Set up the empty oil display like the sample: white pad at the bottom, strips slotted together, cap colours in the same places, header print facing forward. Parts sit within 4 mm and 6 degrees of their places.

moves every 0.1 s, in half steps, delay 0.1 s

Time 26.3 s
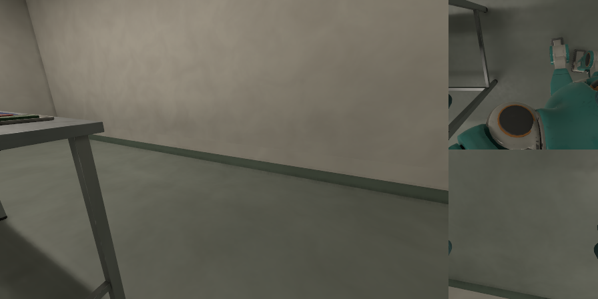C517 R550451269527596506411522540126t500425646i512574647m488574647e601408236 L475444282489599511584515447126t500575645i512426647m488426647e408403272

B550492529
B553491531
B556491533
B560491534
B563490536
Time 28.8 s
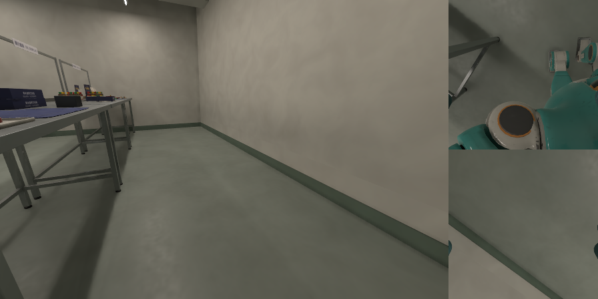C517 R547451271527596506411522539126t500425646i512574647m488574647e598408237 L472443284489599510584515448126t500575645i512426647m488426647e404402273

B553492530
B549492529
B545492527
B542493524
B538494521
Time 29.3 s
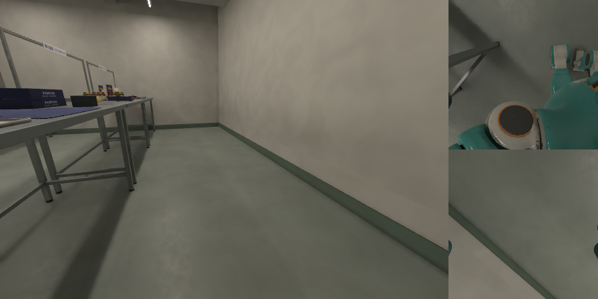C517 R547453269527596506411522539126t500425646i512574647m488574647e598410236 L472446282489599510584515448126t500575645i512426647m488426647e405405271

B533494519
B528495517
B524496514
B520497511
B515497508
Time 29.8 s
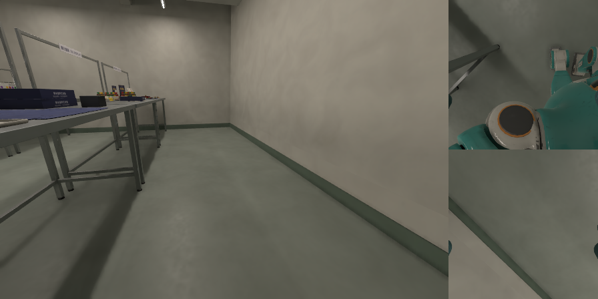C517 R549450265527596506411522540126t500425646i512574647m488574647e601407232 L475443279489599511583515447126t500575645i512426647m488426647e407402269

B510498506
hold
hold
hold
hold
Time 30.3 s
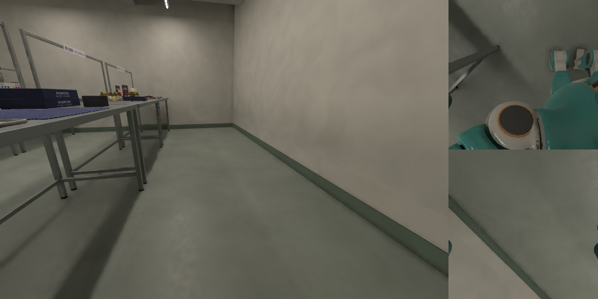C517 R548450269527596506411522539126t500425646i512574647m488574647e601407238 L473442281489599510584515448126t500575645i512426647m488426647e407401272

hold
hold
B502500500
B505501501
B510502502
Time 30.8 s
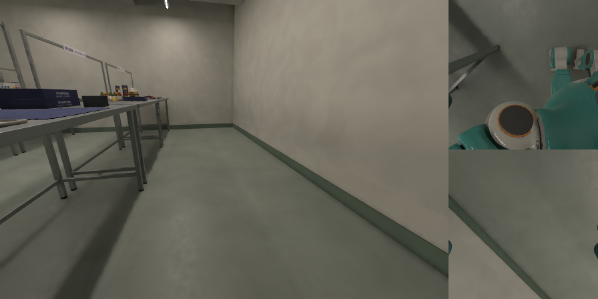C517 R549450269527596507411522539126t500425646i512574647m488574647e601407238 L473442282489599511584515448126t500575645i512426647m488426647e407401272

B514503503
B518504504
B521504505
B524505505
B528506506
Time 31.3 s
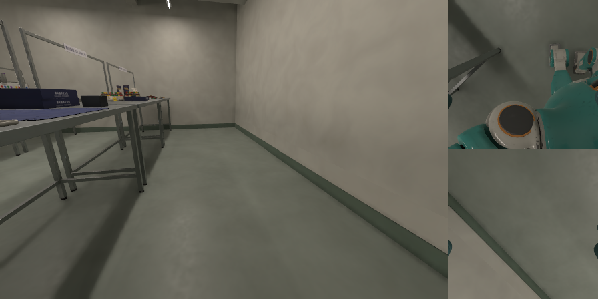C516 R548448267527596506412522542126t500425646i512574647m488574647e599405233 L473441282490599511582515445126t500575645i512426647m488426647e406400273

B532507507
B535507508
B538508508
B542508509
B545509509
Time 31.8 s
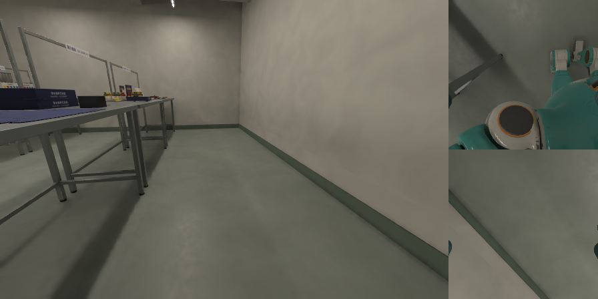C518 R548453263527596506411522540126t500425646i512574647m488574647e599410229 L473445277489599511583515446126t500575645i512426647m488426647e406404266

B548510510
B551511511
B554511512
B556512512
B558512512
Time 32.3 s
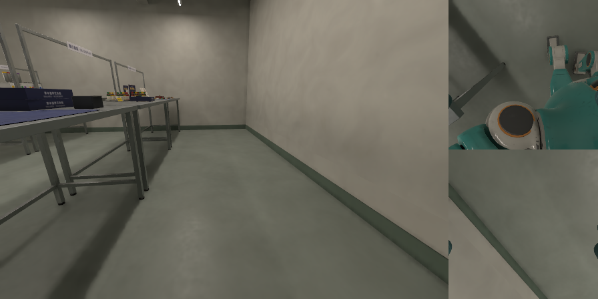C517 R550451269527596506411522541126t500425646i512574647m488574647e601408234 L475443283489599511583515446126t500575645i512426647m488426647e408402273

B561513513
B563514513
B565514514
B567514514
B569514515
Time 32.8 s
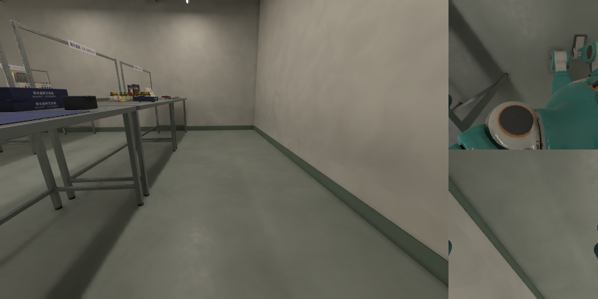C517 R549448269527596506411522540126t500425646i512574647m488574647e600405234 L474441282489599511583515447126t500575645i512426647m488426647e407400270

B571515515
B572515515
B572516515
B573516516
B574516516
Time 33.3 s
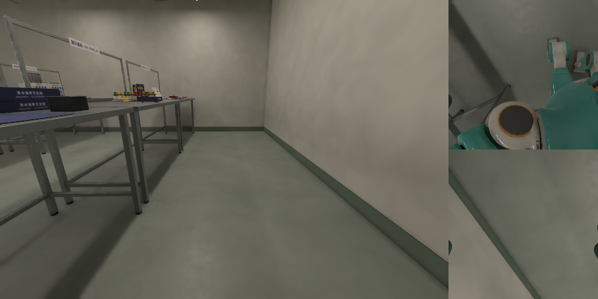C517 R548451270527596506411522540126t500425646i512574647m488574647e599408234 L473443284489599511583515446126t500575645i512426647m488426647e405402272

B575516516
B576516516
B576516516
B575516516
B575516516
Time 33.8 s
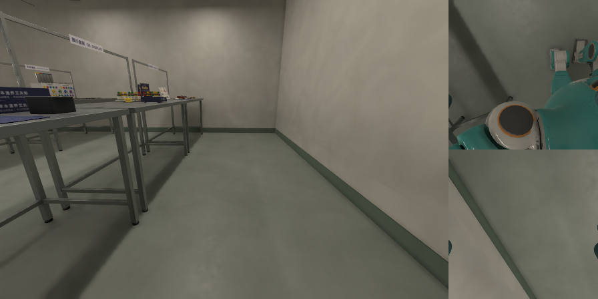C517 R550451272527596506411522540126t500425646i512574647m488574647e601408236 L475444286489599511583515447126t500575645i512426647m488426647e408403273

B575516516
B575516516
B574516516
B572516516
B571515515
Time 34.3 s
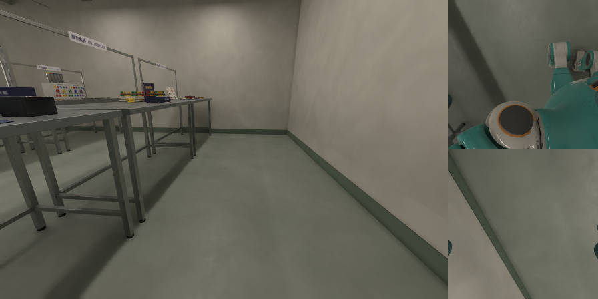C518 R547450271527596506411522541126t500425646i512574647m488574647e598407234 L472443285489599511583515446126t500575645i512426647m488426647e405402273

B570515515
B569514515
B567514514
B565514514
B563514513
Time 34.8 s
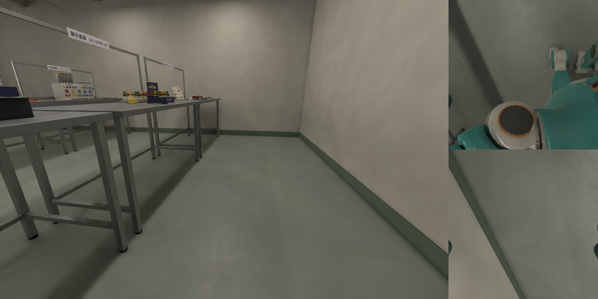C517 R551450273527596506411522540126t500425646i512574647m488574647e602407237 L476442286489599511583515447126t500575645i512426647m488426647e408401274

B560513513
B558512512
B556511512
B553511511
B550511511
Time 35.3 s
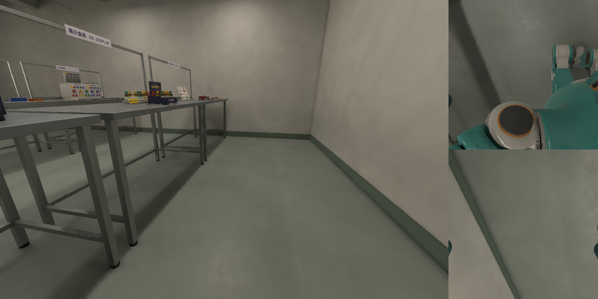C517 R546451266527596506411522540126t500425646i512574647m488574647e598408232 L471443280489599511583515447126t500575645i512426647m488426647e404402269

B547510510
B545509510
B542508509
B538508508
B534507507
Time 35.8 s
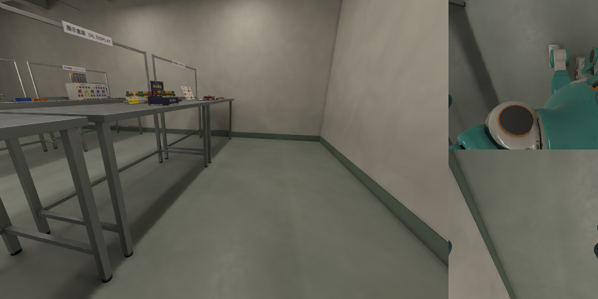C517 R544449269527596506411522541126t500425646i512574647m488574647e595406235 L469442283489599511583515446126t500575645i512426647m488426647e402401272

B531507507
B527506506
B524505505
B520504504
B517503503
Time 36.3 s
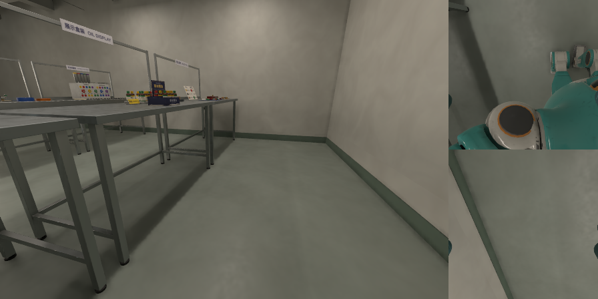C517 R549454269527596506412522541126t500425646i512574647m488574647e600411235 L474446283489599511583515446126t500575645i512426647m488426647e407405274

B513502503
B509502502
B505501501
hold
B503499502
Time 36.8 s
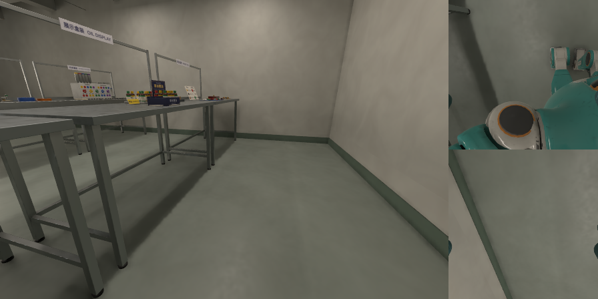C518 R545453268527596506411522540126t500425646i512574647m488574647e597410236 L470446281489599510583515447126t500575645i512426647m488426647e403404272

B507499504
B511498506
B516497507
B520496509
B524495512
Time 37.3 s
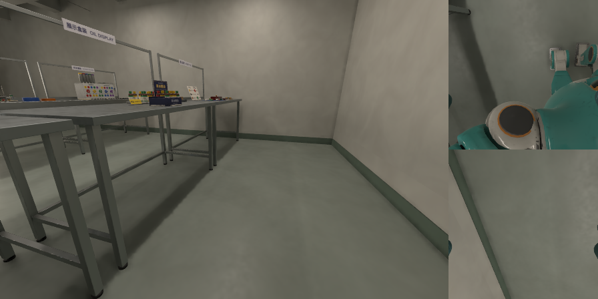C517 R553454267527596506411522541126t500425646i512574647m488574647e604411234 L478446281489599511583515446126t500575645i512426647m488426647e411405272

B528495514
B532494516
B535493517
B539493519
B543493521
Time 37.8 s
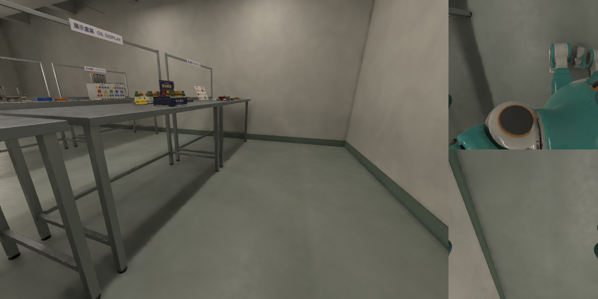C518 R551453269527596506411522540126t500425646i512574647m488574647e602410236 L476445283489599511584515447126t500575645i512426647m488426647e409404272

B546492523
B549491525
B552490526
B556490528
B559490529
